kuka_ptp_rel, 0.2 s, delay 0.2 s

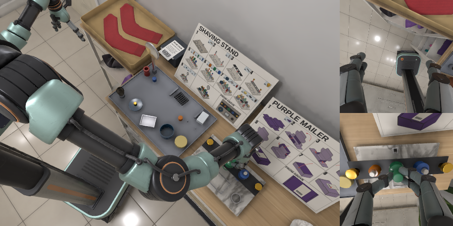R joints -11 59 61 64 -64 82, 308 -682 126, 0 -6 -100, -30 -95 6, 10, tips 0 -14 145, 12 13 146, -12 14 146. L joints 14 -1 92 -1 -106 90, 491 231 189, 0 0 -100, 0 -100 0, 126, tips 0 75 145, 12 -74 147, -12 -74 147. Torso joints 918. Base. Camera 6 -569 1032, 36 20 -91, 47 -88 0

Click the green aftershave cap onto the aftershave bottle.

R: PTP_REL {A1 0.47, A2 -0.31, A3 -0.52, A4 -0.32, A5 -0.06, A6 -0.35}
R: GRIP(0.0)
R: SET_thumb({thumb_x 0.0, thumb_y 3.7, thumb_z -3.1})
R: SET_index({index_x 0.0, index_y -3.0, index_z -1.5})
R: SET_middle({middle_x 0.0, middle_y -3.8, middle_z -2.2})
L: PTP_REL {A1 0.11, A2 -0.06, A3 -0.14, A4 -0.08, A5 0.01, A6 0.00}
